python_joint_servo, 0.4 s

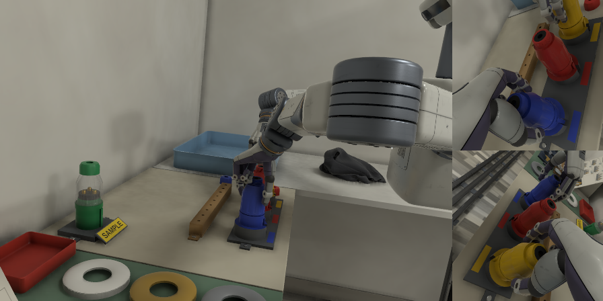R joints 89 59 -92 115 110 -56 -38, 448 -146 888, 0 0 -100, 5 100 0, 61, tips 14 8 124, 24 85 126, 6 84 125, -10 40 66, -22 39 59. L joints 103 51 -108 129 68 -48 41, 450 94 888, -1 0 -100, -70 72 1, 62, tips 15 -8 124, 24 -85 126, 6 -85 126, -10 -40 65, -21 -39 59. Torso joints 599. Camera 374 938 1171, 17 -96 -21, -98 -20 9
right.servo_j([1.561, 1.028, -1.610, 2.008, 1.925, -0.985, -0.664])
right.gripper.move(0.061)
right.move_thumb(0.014, 0.008, 0.124)
right.move_index(0.024, 0.085, 0.126)
right.move_middle(0.006, 0.084, 0.125)
right.move_ring(-0.010, 0.040, 0.066)
right.move_little(-0.022, 0.039, 0.059)
left.servo_j([1.799, 0.895, -1.886, 2.245, 1.188, -0.846, 0.719])
left.gripper.move(0.062)
left.move_thumb(0.015, -0.008, 0.124)
left.move_index(0.024, -0.085, 0.126)
left.move_middle(0.006, -0.085, 0.126)
left.move_ring(-0.010, -0.040, 0.065)
left.move_little(-0.021, -0.039, 0.059)
torso.move(0.599)

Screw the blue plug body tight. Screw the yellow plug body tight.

right.servo_j([1.497, 0.805, -1.524, 1.731, 2.153, -1.455, -1.417])
right.gripper.move(0.062)
right.move_thumb(0.014, 0.009, 0.124)
right.move_middle(0.006, 0.085, 0.125)
right.move_little(-0.021, 0.040, 0.059)
left.servo_j([1.754, 0.679, -1.824, 2.315, 0.939, -1.434, 1.722])
left.gripper.move(0.061)
left.move_thumb(0.015, -0.009, 0.124)
left.move_index(0.023, -0.085, 0.126)
left.move_ring(-0.010, -0.040, 0.066)
left.move_little(-0.021, -0.040, 0.058)
torso.move(0.600)
